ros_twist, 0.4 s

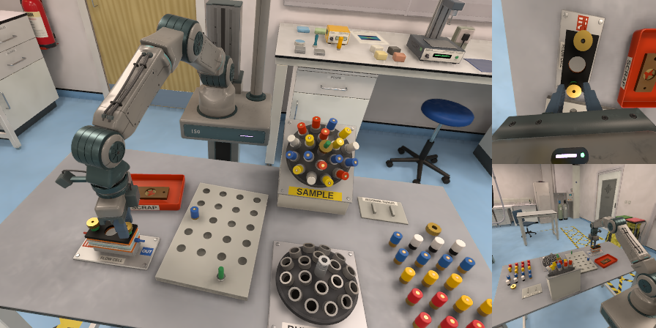R 711 -104 100, 0 0 -100, -98 -21 0, 32. Camera 1119 184 653, -77 -4 -63, -9 99 5

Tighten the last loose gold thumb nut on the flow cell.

twist: {linear: {x: 0.000, y: 0.004, z: 0.070}, angular: {x: 0.00, y: -0.01, z: -0.03}}
gripper: {position: 0.032}
